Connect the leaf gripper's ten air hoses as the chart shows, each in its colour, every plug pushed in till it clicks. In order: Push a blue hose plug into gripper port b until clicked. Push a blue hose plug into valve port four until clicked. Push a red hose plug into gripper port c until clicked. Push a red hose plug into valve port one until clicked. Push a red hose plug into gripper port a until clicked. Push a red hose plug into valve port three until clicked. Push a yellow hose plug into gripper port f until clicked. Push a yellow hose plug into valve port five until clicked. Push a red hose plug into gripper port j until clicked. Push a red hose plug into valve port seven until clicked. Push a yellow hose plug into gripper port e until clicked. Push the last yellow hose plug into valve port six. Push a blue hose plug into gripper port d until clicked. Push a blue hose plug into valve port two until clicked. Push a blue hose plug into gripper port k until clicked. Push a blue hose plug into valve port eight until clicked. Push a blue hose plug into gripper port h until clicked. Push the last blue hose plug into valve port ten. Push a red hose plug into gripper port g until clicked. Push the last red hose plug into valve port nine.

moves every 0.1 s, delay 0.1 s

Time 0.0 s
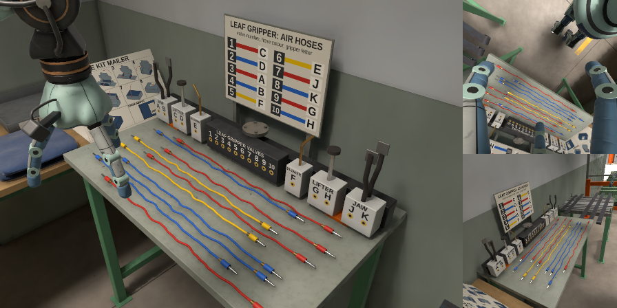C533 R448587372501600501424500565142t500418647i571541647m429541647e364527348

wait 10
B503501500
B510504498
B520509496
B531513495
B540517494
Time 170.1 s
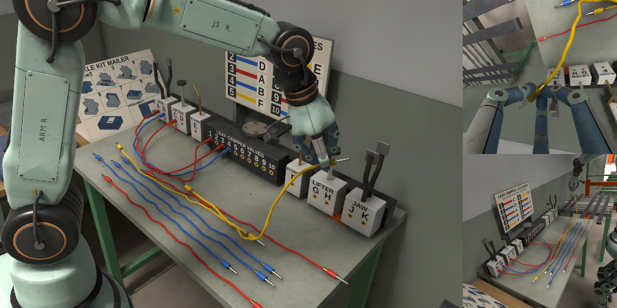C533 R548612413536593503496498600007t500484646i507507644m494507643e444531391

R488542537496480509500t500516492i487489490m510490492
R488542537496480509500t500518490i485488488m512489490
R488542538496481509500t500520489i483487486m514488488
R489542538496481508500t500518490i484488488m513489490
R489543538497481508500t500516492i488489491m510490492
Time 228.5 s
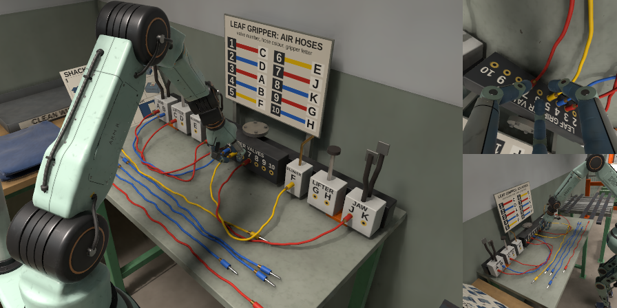C533 R502664500532591526425507566030t500477647i520512647m480511647e459551423

R478488479486501512500
R479490480488501514500
R481491481490500514500
R483492483492500513500
R485494486494500511500
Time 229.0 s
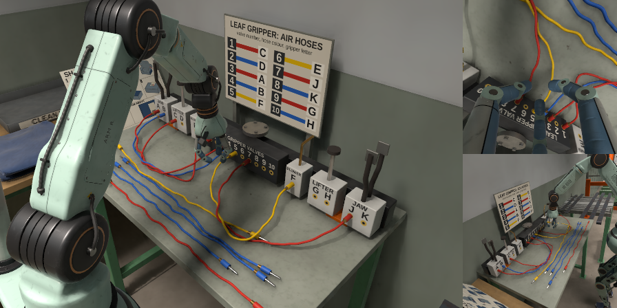C533 R490658488511599506425504566030t500477647i520512647m480511647e456547419

R488495489496499508500
R493497493498499505500
hold
hold
hold
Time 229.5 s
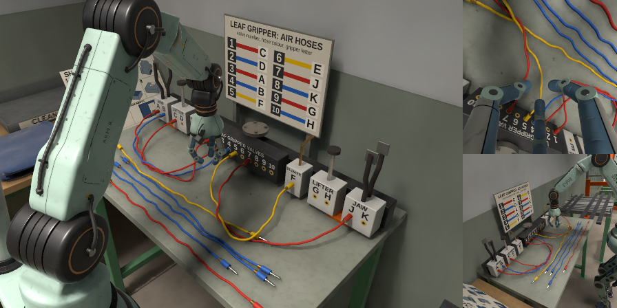C533 R486656484501600502424500565030t500477647i520512647m480511647e456545417

B500501500
B500505500
B500509500
B500514500
B500519500
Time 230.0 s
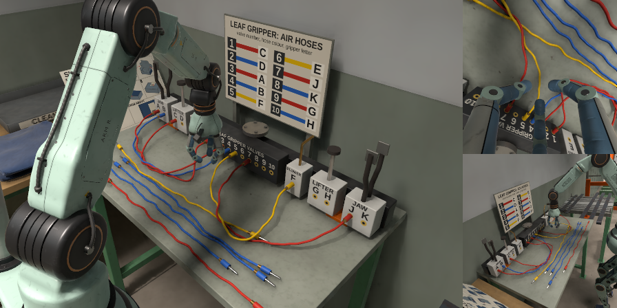C533 R484656486501600502424500565030t500477647i520512647m480511647e455546418

B500524500
B500527500
B500530500
B500532500
B500534500
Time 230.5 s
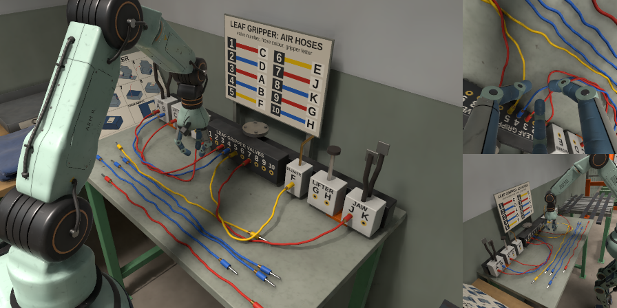C533 R474656496501600502424500565030t500477647i520512647m480511647e446546428

B500536500
B499537500
B499537500
B500537500
B500536500
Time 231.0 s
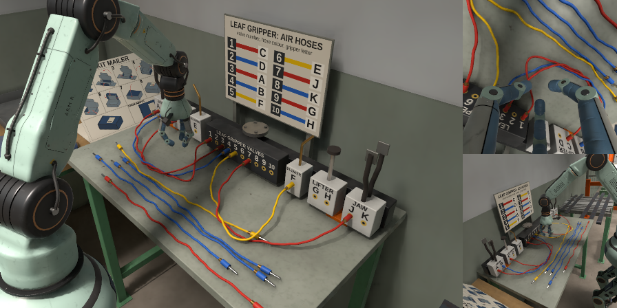C533 R460656510501600502424500565030t500477647i520512647m480511647e432546441

B500534500
B500531500
B500528500
B500524500
B500520500
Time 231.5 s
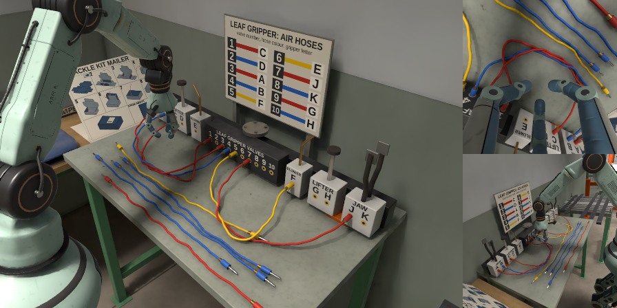C533 R448656523501600502424500565030t500477647i520512647m480511647e419546454

B500516500
B500512500
B500507500
hold
hold
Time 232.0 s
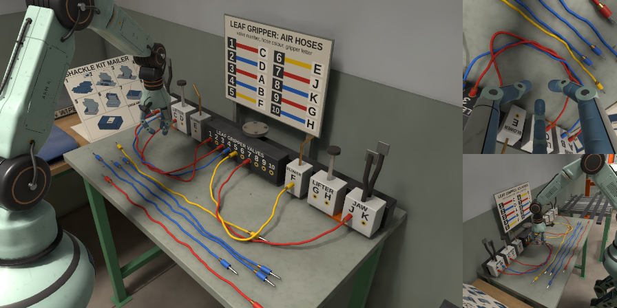C533 R443657528501600501424500565030t500477647i520512647m480511647e414546460

R490506504499497501500
R478512511498492501500
R470514515499483501500
R469513515500475501500
R471511513501471500500
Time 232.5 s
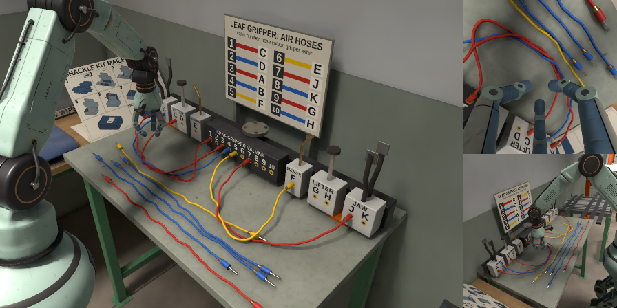C533 R433661532500600500413500550030t500477647i520512647m480511647e412548464

R473510512501470500500
R475508512501470500500
R476508511501471500500
R477509511501471500500
R477511511501471500500
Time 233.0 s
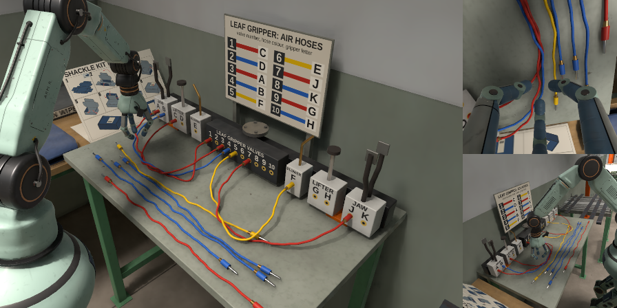C533 R419666538500600501400500496030t500477647i520512647m480511647e407551470

R477513511501470500500
R478517510501471500500
R481521509500474500500
R484524507499477500500
R488522506499483500500
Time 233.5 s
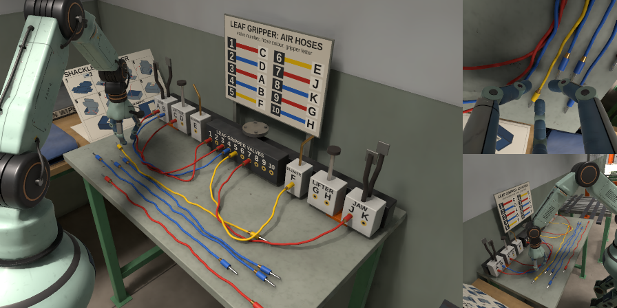C533 R407676544500600501416501446030t500477647i520512647m480511647e402556476

R491519504499489500500
R495511502
hold
R500500500500500500500
hold
R499500501
